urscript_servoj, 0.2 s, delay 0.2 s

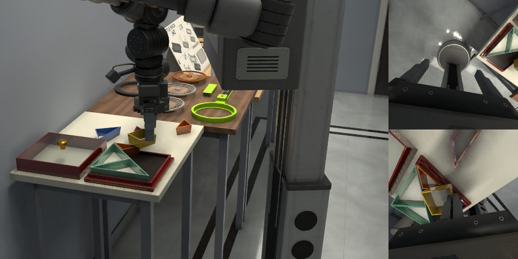R joints 62 61 -115 128 -48 -42 16, 277 -334 89, 8 6 -99, -79 -60 -10, 2. L joints 104 -1 -112 141 -65 -7 -133, 292 77 284, 0 0 -100, 0 -100 0, 110. Torso joints 883. Camera 327 1362 821, -10 -91 -39, -99 10 2
servoj([1.0746, 1.0597, -2.0002, 2.2420, -0.8318, -0.7309, 0.2788]) # right
rq_move(250) # right
servoj([1.8215, -0.0118, -1.9485, 2.4592, -1.1352, -0.1229, -2.3160]) # left
rq_move(0) # left
set_torso([0.883])

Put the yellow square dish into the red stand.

servoj([1.0841, 0.8974, -1.9892, 2.2198, -0.9467, -0.7758, 0.6951]) # right
rq_move(255) # right
servoj([1.8214, -0.0131, -1.9480, 2.4577, -1.1350, -0.1217, -2.3161]) # left
